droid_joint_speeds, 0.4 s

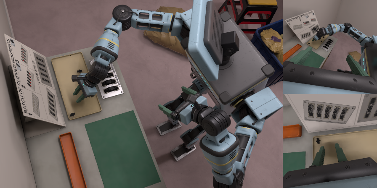R joints 110 43 -90 90 -121 65 57, 668 -258 73, 54 -1 -84, -4 -100 -1, 33. L joints 115 35 -33 110 -71 85 6, 414 78 458, 15 -83 -54, -98 -19 2, 110. Torso joints 411. Base. Camera 891 389 1515, -32 -32 -89, -86 49 13

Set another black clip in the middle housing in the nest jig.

[-0.06, 0.63, 0.05, 0.41, -0.03, 0.07, 0.08, 0.70, 0.00, 0.00, 0.00, 0.00, 0.00, 0.00, 0.00, 0.00, 0.000, 0.000, 0.000, 0.000]
